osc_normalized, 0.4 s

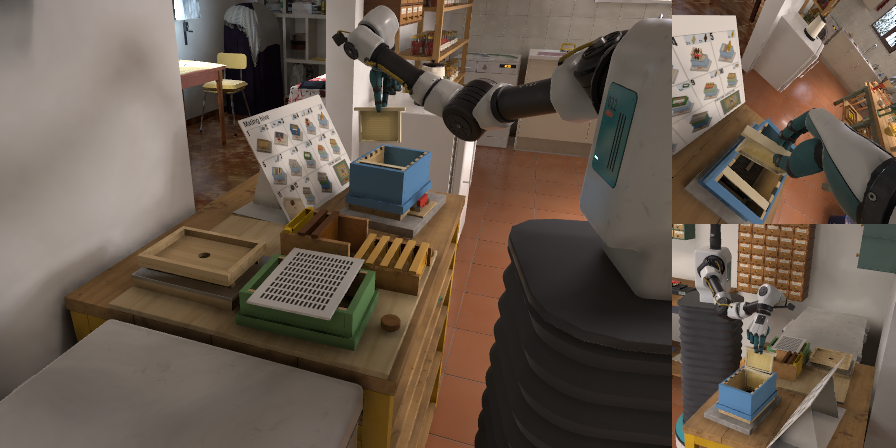R 387 -718 296, -3 5 -100, -14 -99 -4, 10, tips 15 34 125, 23 59 126, 7 59 126, -10 43 56, -22 42 51. Base. Camera 311 626 572, 13 -90 -42, -99 -14 1

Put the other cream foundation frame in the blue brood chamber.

[-0.196, -0.128, -0.113, -0.069, -0.055, -0.219, 1.00, 0.000, 0.000, 0.000, 0.000, 0.000, 0.000, 0.000, 0.000, 0.000, 0.000, 0.000, 0.000, 0.000, 0.000, 0.000, 0.000, 0.000, 0.000]
